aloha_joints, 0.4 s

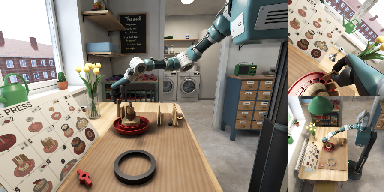R joints 45 27 -63 86 24 -59 45, 619 -34 927, 4 2 -100, 98 21 5, 4, tips 15 38 124, 23 58 125, 8 57 126, -10 43 56, -22 42 51. Torso joints 846. Base. Camera 254 612 1136, 31 -92 -24, -95 -31 -1
[0.786, 0.469, -1.092, 1.494, 0.424, -1.026, 0.781, 0.04, 0.015, 0.038, 0.124, 0.023, 0.058, 0.125, 0.008, 0.057, 0.126, -0.010, 0.043, 0.056, -0.022, 0.042, 0.051, 0.846, 0.000, 0.000, 0.000]

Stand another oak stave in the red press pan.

[0.781, 0.471, -1.095, 1.488, 0.422, -1.013, 0.773, 0.00, 0.016, 0.065, 0.111, 0.021, 0.045, 0.119, 0.005, 0.042, 0.118, -0.010, 0.043, 0.056, -0.021, 0.041, 0.051, 0.846, 0.000, 0.000, 0.000]
